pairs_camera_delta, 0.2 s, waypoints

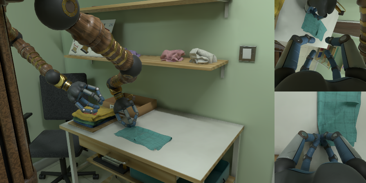R -33 206 1452, 42 91 -5, -91 41 -7, 4, tips 0 -12 174, 10 0 174, 1 12 174, -12 -1 174. L -216 72 1297, 84 53 11, 41 -76 50, 54, tips 0 37 179, 37 0 179, 0 -37 179, -37 0 179. Base. Camera 617, -4 -96 -28

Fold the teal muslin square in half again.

R: position x=+0 y=+0 z=+0 rotation rx=+0.0 ry=+0.0 rz=-0.1 grip=-4 thumb thumb_x=+0 thumb_y=+5 thumb_z=-3 index index_x=-10 index_y=+0 index_z=-5 middle middle_x=-1 middle_y=-9 middle_z=-5 ring ring_x=+10 ring_y=+1 ring_z=-5 | L: position x=+0 y=+0 z=+0 grip=+1 thumb thumb_x=+0 thumb_y=+0 thumb_z=+0 index index_x=-1 index_y=+0 index_z=+0 middle middle_x=+0 middle_y=-1 middle_z=+0 ring ring_x=+1 ring_y=+0 ring_z=+0 | base forward=+0 left=+0 turn_left=+0.0
